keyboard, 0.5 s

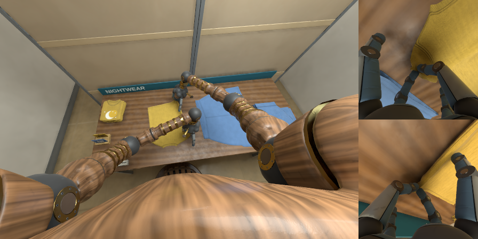R -21 926 672, -26 96 -4, -95 -27 -19, 0, tips 0 -11 177, 116 0 177, 0 6 174, -116 0 177. L 83 920 354, -4 100 -1, -97 -4 -23, 0, tips 0 9 176, 116 0 177, 0 -10 175, -115 0 177. Base. Camera 969, 0 89 45, 100 0 0

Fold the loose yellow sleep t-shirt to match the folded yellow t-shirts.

R> a17 r8 s1 i1 e1 l4 L> a36 r18 s6 i1 e1 l4
